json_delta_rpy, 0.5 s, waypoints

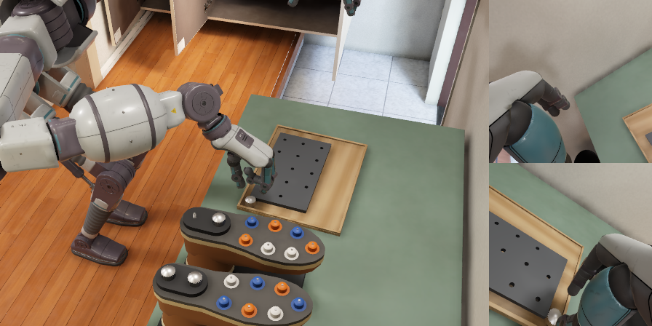R 686 -401 75, 1 -1 -100, 99 -10 1, 18, tips 21 31 154, 23 85 155, 9 55 93. L 761 -24 346, 0 0 -100, -100 0 0, 119, tips 22 14 152, 30 -130 154, 6 -130 154. Base. Camera 921 -1332 1052, -19 70 -69, 97 26 0

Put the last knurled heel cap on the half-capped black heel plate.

{"right": {"position": {"x": 1.2, "y": 0.5, "z": -37.7}, "rotation": {"roll": 0.7, "pitch": -0.2, "yaw": 0.9}, "thumb": {"thumb_x": 0.0, "thumb_y": 0.1, "thumb_z": -0.1}, "index": {"index_x": -0.3, "index_y": 0.2, "index_z": 0.0}, "middle": {"middle_x": 0.0, "middle_y": 0.0, "middle_z": 0.1}}, "left": {"position": {"x": -0.6, "y": 0.0, "z": 0.1}}, "base": {"forward": 0.0, "left": 0.1, "turn_left": 0.0}}
